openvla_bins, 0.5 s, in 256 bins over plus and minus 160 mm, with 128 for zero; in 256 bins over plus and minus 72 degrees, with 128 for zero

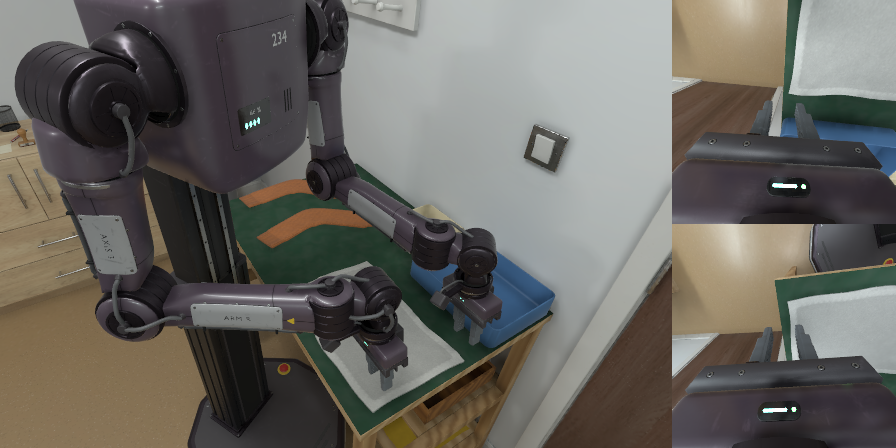R 82 281 746, 10 83 55, -49 -45 75, 32. L 269 221 825, 10 83 55, -48 -45 75, 32. Base. Camera 803, 1 -79 -61

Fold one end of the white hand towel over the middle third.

130 151 150 131 124 132 73 130 151 150 131 124 132 75 128 128 128
